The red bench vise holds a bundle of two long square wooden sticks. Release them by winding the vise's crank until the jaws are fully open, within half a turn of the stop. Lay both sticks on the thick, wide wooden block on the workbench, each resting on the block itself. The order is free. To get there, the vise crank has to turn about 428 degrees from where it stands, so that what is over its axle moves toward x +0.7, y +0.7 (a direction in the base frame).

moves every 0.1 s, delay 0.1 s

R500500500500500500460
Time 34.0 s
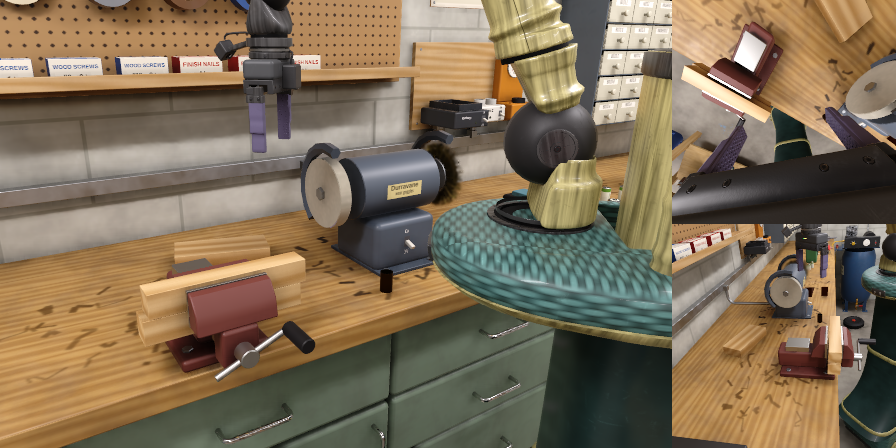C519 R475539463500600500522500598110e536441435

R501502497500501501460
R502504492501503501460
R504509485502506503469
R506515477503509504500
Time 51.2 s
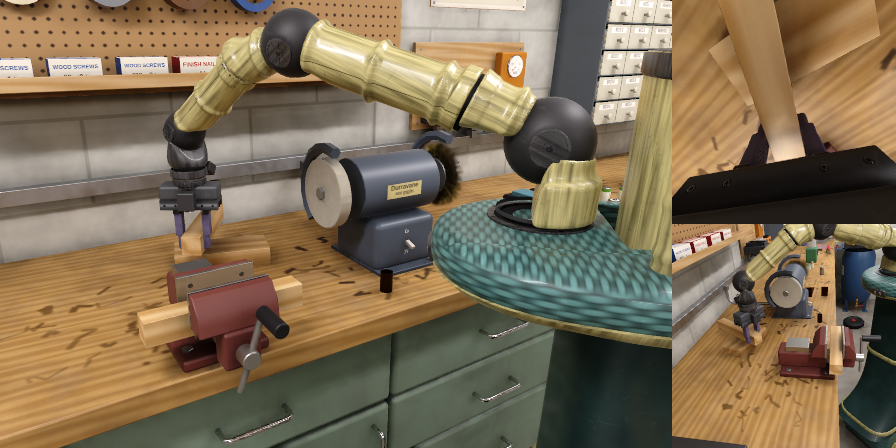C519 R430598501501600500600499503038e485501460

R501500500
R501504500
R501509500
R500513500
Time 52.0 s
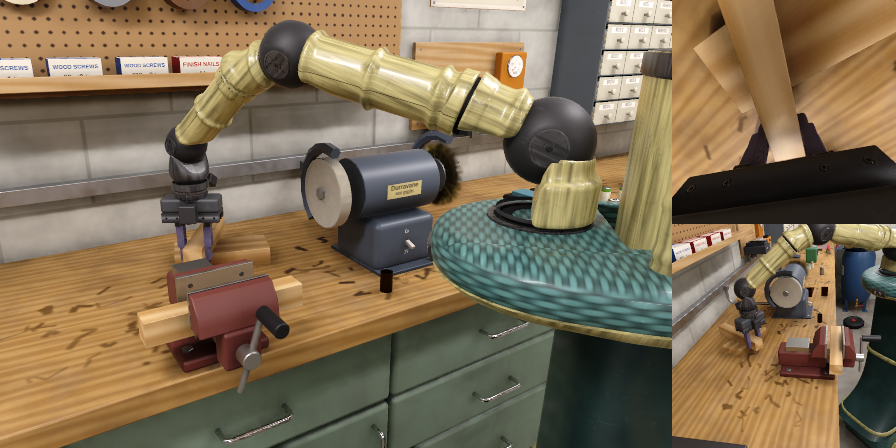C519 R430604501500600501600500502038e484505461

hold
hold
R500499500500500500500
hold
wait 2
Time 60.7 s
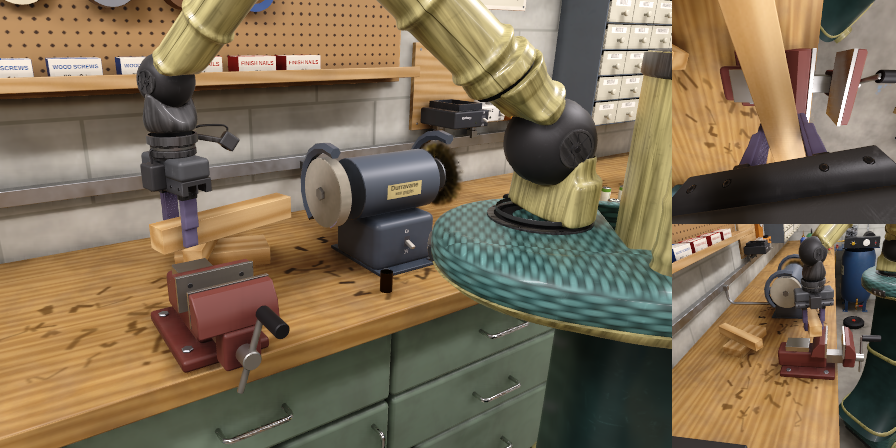C519 R443571440500600500574500433038e500466414

R502504555501483500500
R502507555501483500500
R502510554500483500500
R503513552500483500500
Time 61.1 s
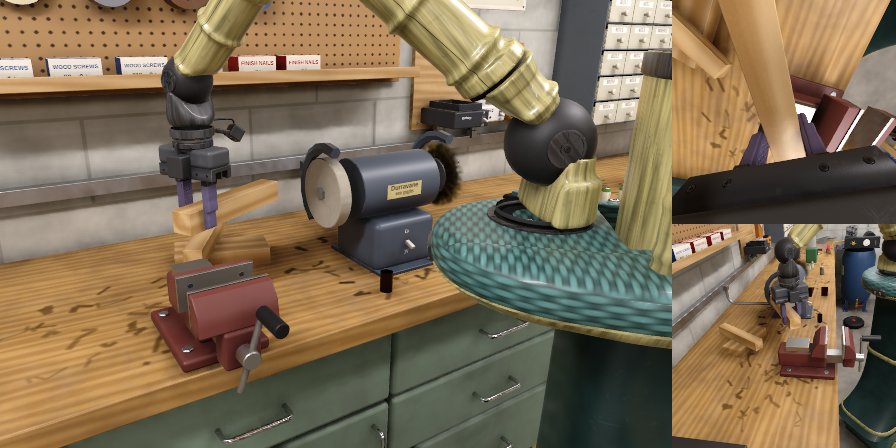C519 R443573464500600500589500455038e497468430

R502516551501483500500
R502520550501483500500
R502523549500484500500
R502523545500486500500
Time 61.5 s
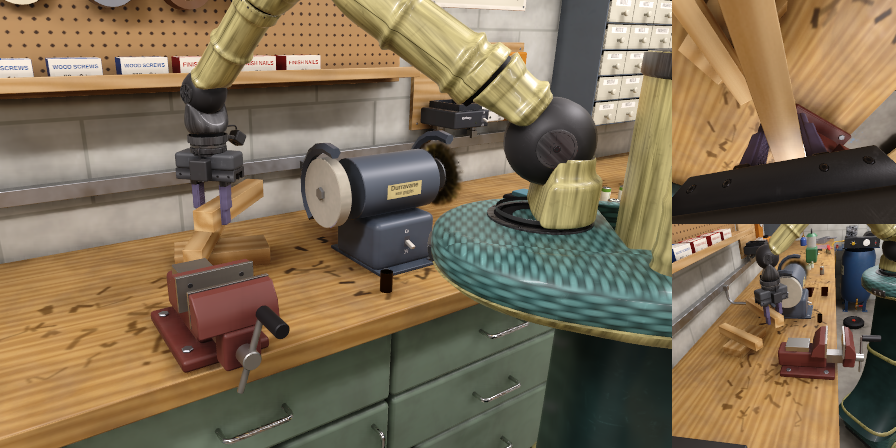C519 R444580486500600500598500480038e494475447

R502522540501488500500
R501517529501491501500
R501511519501494501500
R501505511501496500500
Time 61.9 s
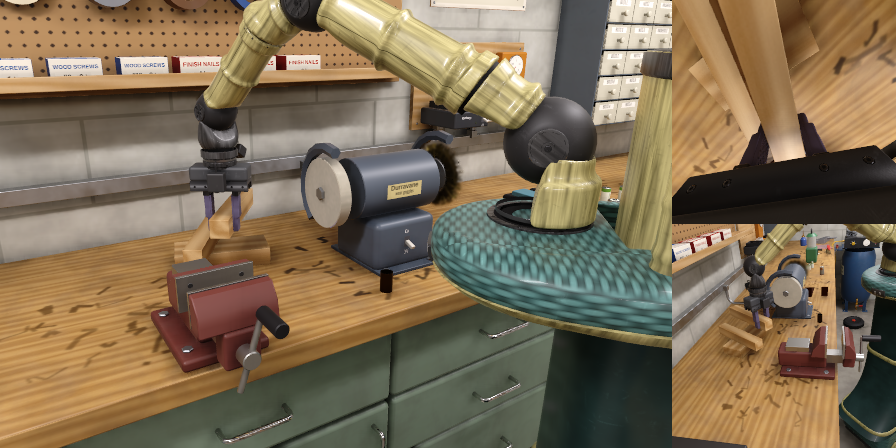C519 R445590503500600499600500498038e492485461

R501502505
hold
R500499500
hold
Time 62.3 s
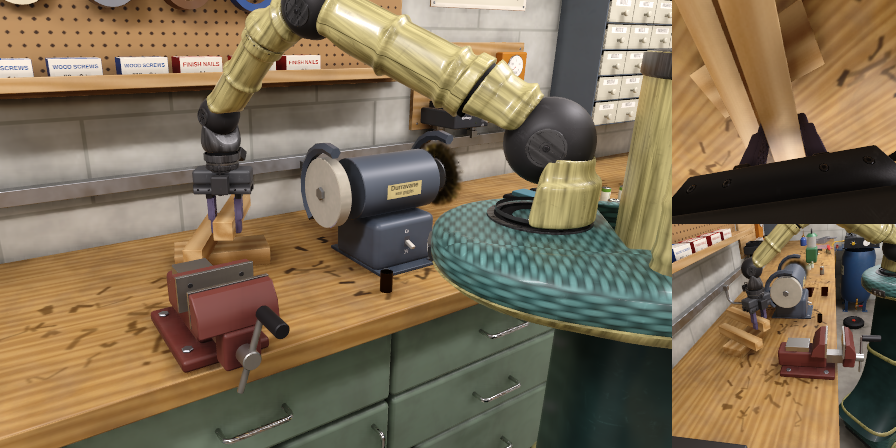C519 R445591506500600500600500502038e492487463

hold
R500504500501500501500
R501511500
R502519500501500500500
R501523500
R500522500
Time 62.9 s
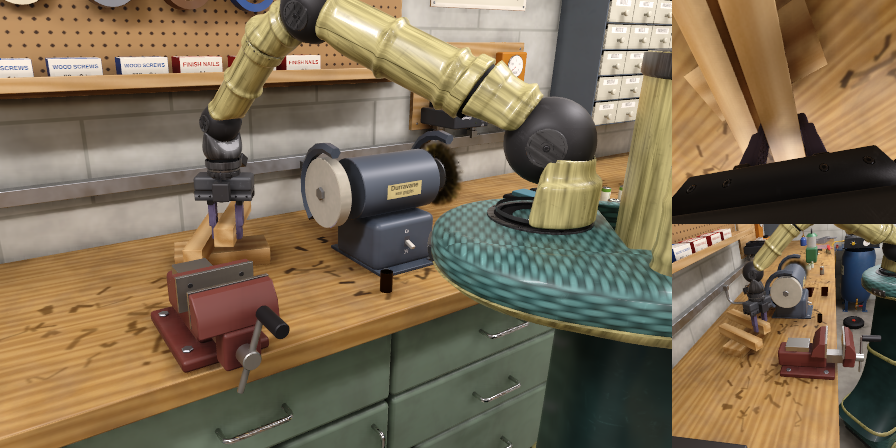C519 R445596506500600501600500502038e491490464

R501519500
R501512500
R500506500
hold
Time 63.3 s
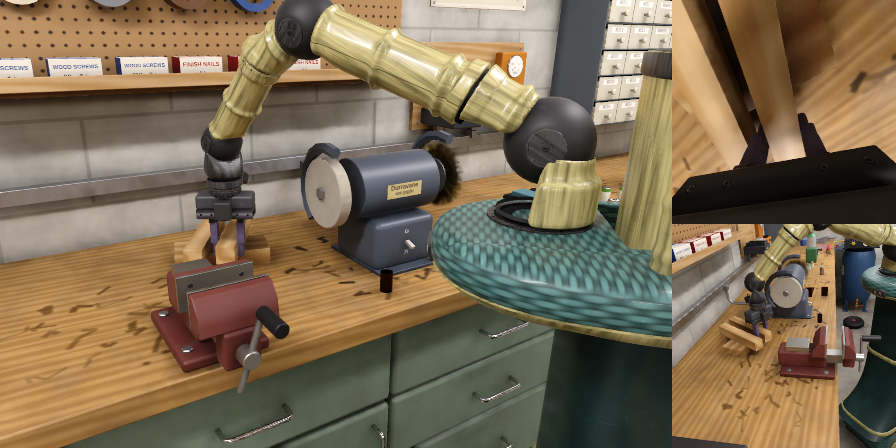C519 R445605506500600501600500502038e489495465

R500500500
hold
hold
R500500500500500500510
R500500500500500500507
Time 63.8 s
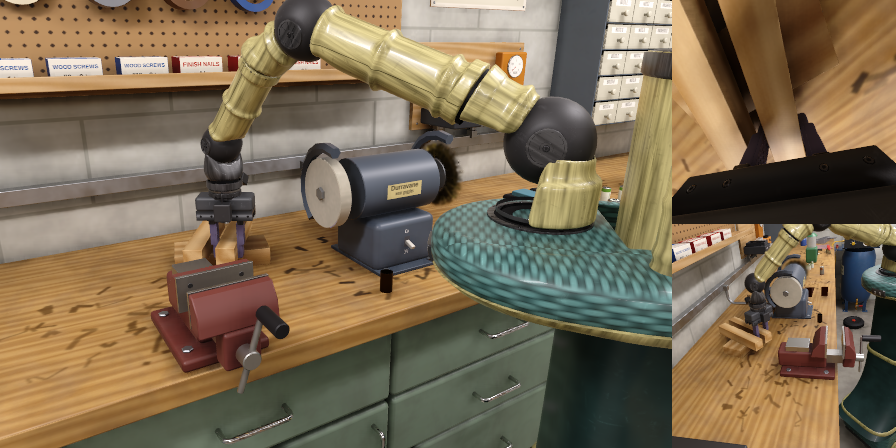C519 R445605506500600501600500502038e489495465

hold
hold
R500498500
R500493500
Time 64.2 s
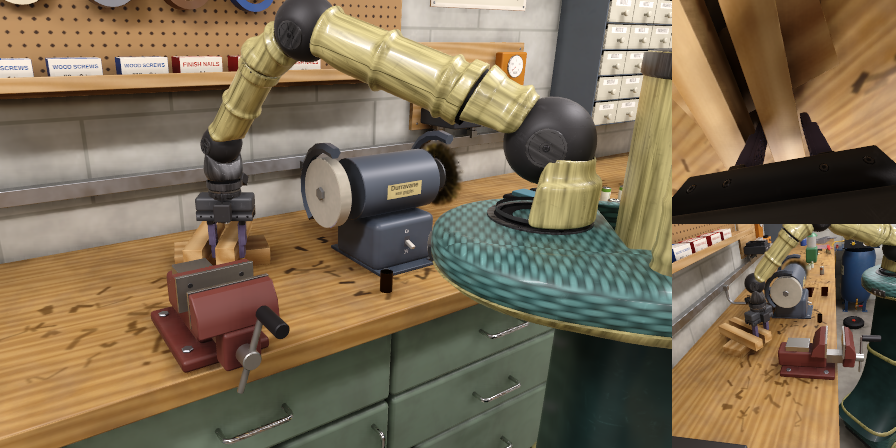C519 R445605506500600501600500502045e489496465

R500486500
R501479500
R501473498
R500468495
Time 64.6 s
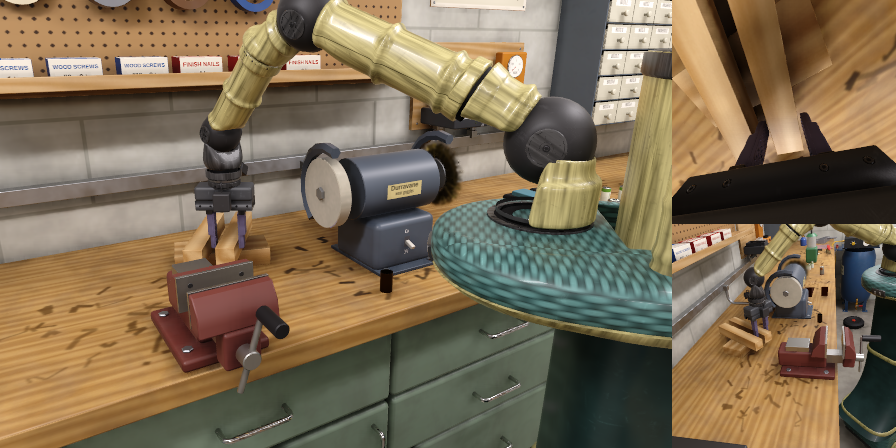C519 R445598506500600501600500502045e490492464

R500466490
R500467485
R501471482500500500540
R501477482500500500540
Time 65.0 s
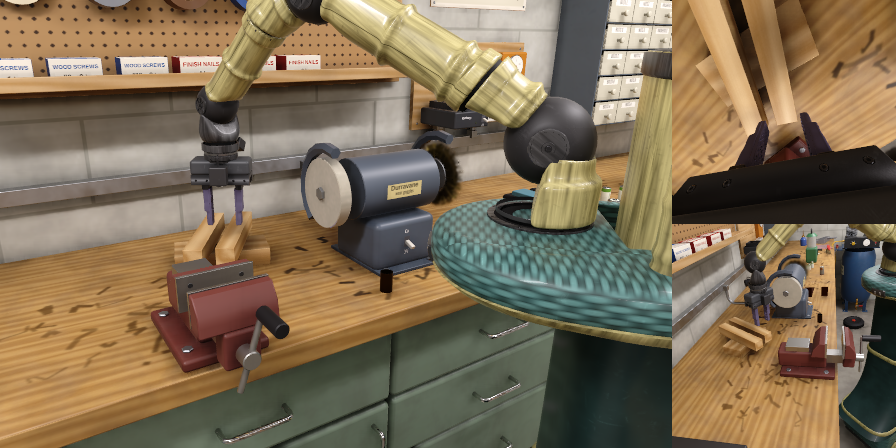C519 R445584501500600501600500502046e494482460

R501484484500500500540
R500489488500499500531
R500494493
R500497497
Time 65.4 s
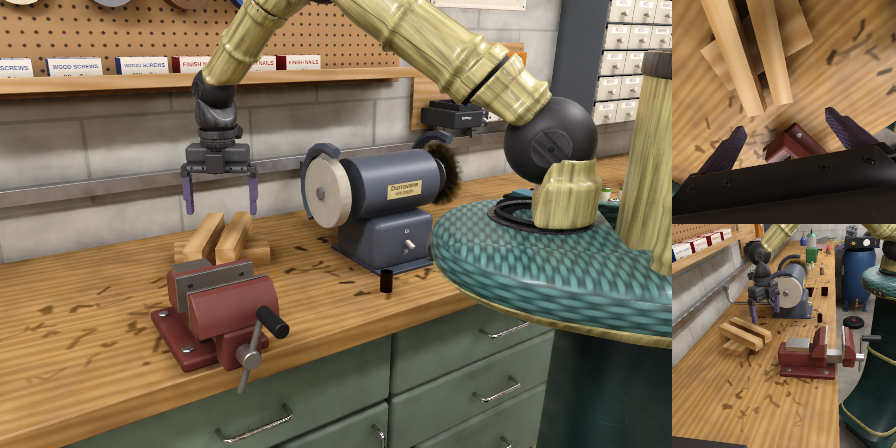C519 R445578495499600501600501503110e496475454

hold
hold
hold
hold
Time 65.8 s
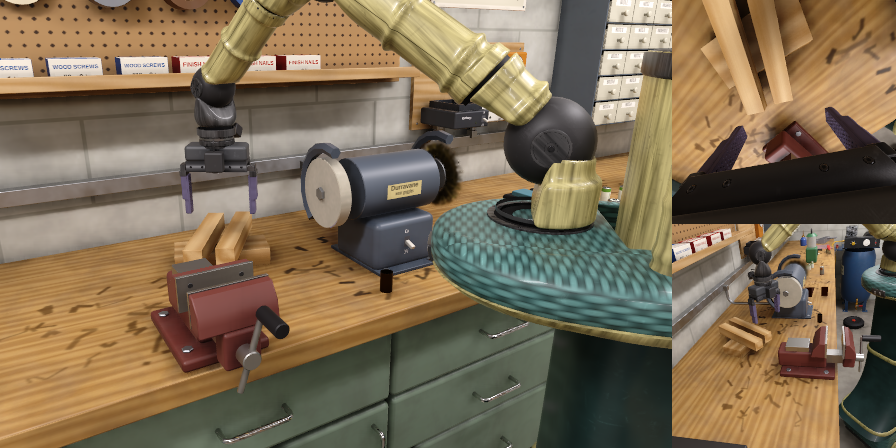C519 R445577495500600501600500503110e496475454

hold
hold
hold
hold
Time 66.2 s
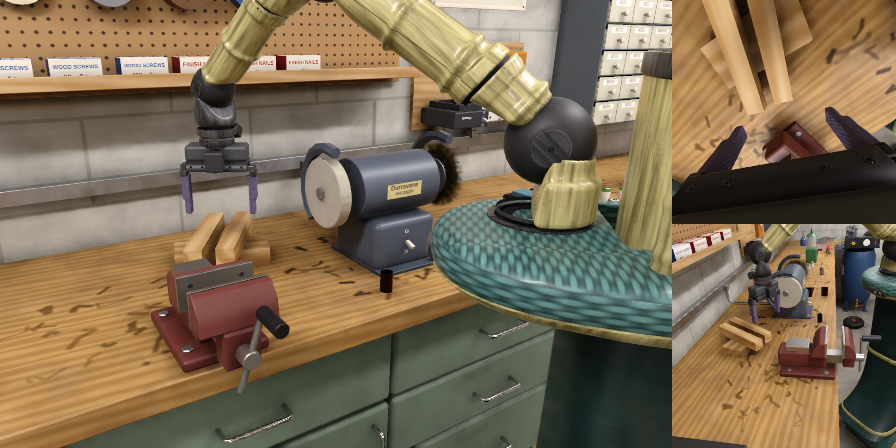C519 R446578495500600501600500503110e496475454

done
